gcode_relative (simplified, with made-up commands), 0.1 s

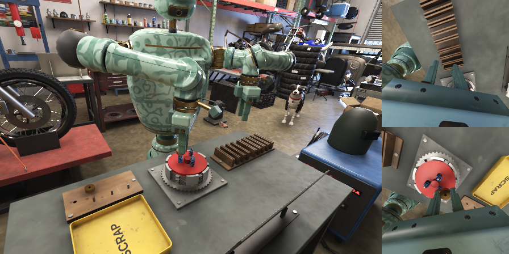R 501 -106 1002, 0 -1 -100, 82 -57 0, 24. L 416 171 1041, -1 1 -100, 95 -31 -1, 34. Base. Camera 951 -299 1304, -81 39 -43, 40 91 6

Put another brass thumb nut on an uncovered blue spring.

T1 G91 G1 X1.7 Y8.2 Z-3.7 A-0.1 B0.1 C2.0 S0.3
